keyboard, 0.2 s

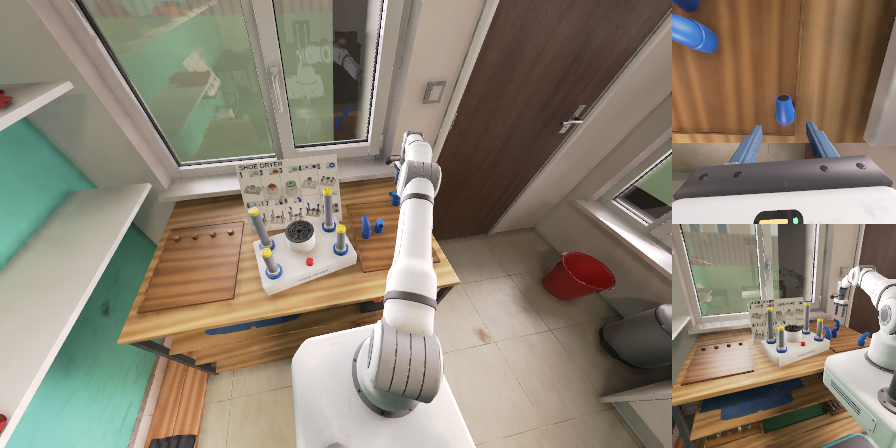R 299 666 818, 0 100 0, -26 0 97, 62. Base. Head -12 49. Camera 790, 0 75 66, 100 0 0

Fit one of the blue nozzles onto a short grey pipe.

> d1 f29 w2
